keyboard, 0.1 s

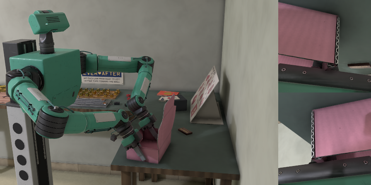R 13 691 1284, 54 82 -19, 33 0 94, 10. L 89 690 1491, 54 81 -21, 33 3 94, 10. Base. Camera 714, 0 29 96, 100 1 0

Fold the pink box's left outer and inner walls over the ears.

R> r3 w1 x1 L> x2
